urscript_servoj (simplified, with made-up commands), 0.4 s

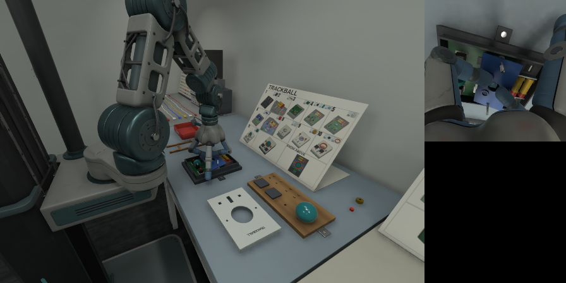R joints 64 -96 17 130 -1 33 62, 382 13 821, -1 1 -100, 87 -48 -1, 14, tips 0 -19 124, 118 0 143, 0 14 119, -118 0 143. Torso joints 551. Base. Camera 121 -572 1224, 38 81 -45, 90 -43 -2
servoj([1.1113, -1.6702, 0.3044, 2.2604, -0.0154, 0.5814, 1.0735])
rq_move(233)
set_thumb([0.000, -0.019, 0.124])
set_index([0.118, 0.000, 0.143])
set_middle([0.000, 0.014, 0.119])
set_ring([-0.118, 0.000, 0.143])
set_torso([0.551])
set_base([0.000, 0.000, 0.0000])

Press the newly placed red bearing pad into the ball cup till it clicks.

servoj([1.1075, -1.6638, 0.3385, 2.2573, -0.0016, 0.5495, 1.0701])
rq_move(212)
set_thumb([0.000, -0.024, 0.130])
set_index([0.124, 0.000, 0.138])
set_middle([0.000, 0.022, 0.128])
set_ring([-0.124, 0.000, 0.138])
set_torso([0.550])
set_base([0.000, 0.000, -0.0006])
